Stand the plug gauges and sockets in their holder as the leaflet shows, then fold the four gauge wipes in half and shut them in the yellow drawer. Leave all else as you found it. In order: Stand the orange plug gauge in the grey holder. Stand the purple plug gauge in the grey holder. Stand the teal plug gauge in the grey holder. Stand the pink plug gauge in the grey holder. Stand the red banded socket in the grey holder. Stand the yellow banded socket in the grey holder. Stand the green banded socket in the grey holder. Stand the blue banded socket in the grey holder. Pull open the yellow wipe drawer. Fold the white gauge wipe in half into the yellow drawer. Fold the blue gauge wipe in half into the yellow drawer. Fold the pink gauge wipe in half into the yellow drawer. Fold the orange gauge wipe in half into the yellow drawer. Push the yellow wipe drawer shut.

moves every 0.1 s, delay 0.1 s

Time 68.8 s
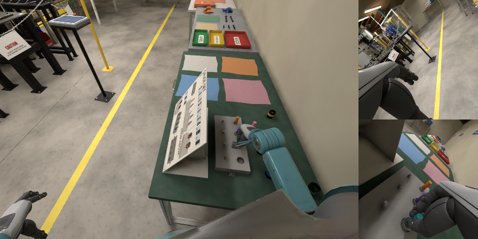C549 R567643342501600506515494599005t516536624i522554625m504557625e580609246 L396634270491598518544520412096t515512623i521394624m504394625e416594167 E480549

hold
Rt500504499i499497499m501497499
R500500500t500500501i501500500m499500500
R500499500t500499500i500501500m499501500
Rt500499500i500502500m500502500
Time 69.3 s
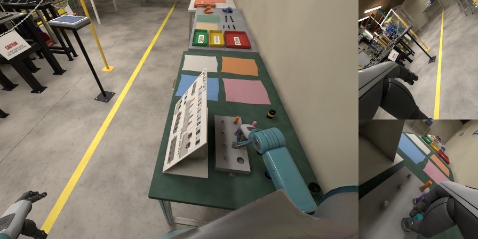C549 R567643342501600506515494599007t516534625i522554625m503559626e580609246 L396634270491598518544520412096t515512623i521394624m504394625e416594167 E480549

Rt500498500i500503500m500502500
Rt500497500i500503500m500503500
R500497500t500492500i500512500m500508500
R500493500t500488500i500516500m501512500
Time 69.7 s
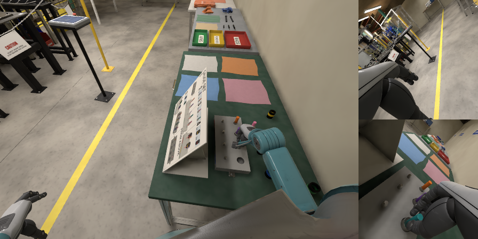C549 R567643342501600506515494599016t516530624i522559625m503563626e580609246 L396634270491598518544520412096t515512623i521394624m504394625e416594167 E480549

R500485500t500491500
R500476500
R500476500i499502500
R500487500
